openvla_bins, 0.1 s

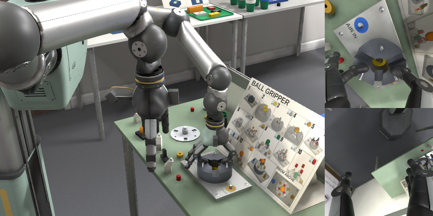R -19 80 935, 4 89 46, 5 -46 88, 126, tips 0 -75 145, 23 74 147, 0 74 147, -23 74 147. L 176 188 1441, 4 89 46, 100 0 -9, 44, tips 0 33 129, 23 -91 138, 0 -28 130, -23 -90 138. Base. Camera 897, -4 -89 -46

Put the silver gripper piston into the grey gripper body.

128 128 128 128 128 128 255 128 128 128 128 128 128 128 128 128 128 128 128 126 117 127 128 128 128 80 128 126 128 128 123 124 128 130 128 128 123 124 128 128 128
